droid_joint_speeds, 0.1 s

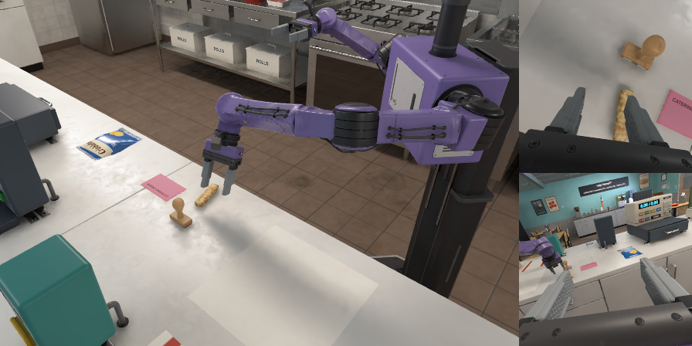R joints 138 132 70 125 110 59 -56, 424 -428 1187, 85 52 -7, 52 -85 -3, 94. L joints 98 14 71 61 50 99 80, 669 145 955, 27 33 -90, 87 -48 8, 56. Torso joints 752. Camera 592 1000 1595, -4 -82 -58, -100 6 -2

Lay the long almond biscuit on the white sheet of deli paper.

[0.00, 0.00, 0.00, 0.00, 0.00, 0.00, 0.00, 0.00, -0.01, -0.03, 0.00, -0.04, 0.00, 0.00, -0.01, 0.40, 0.000]
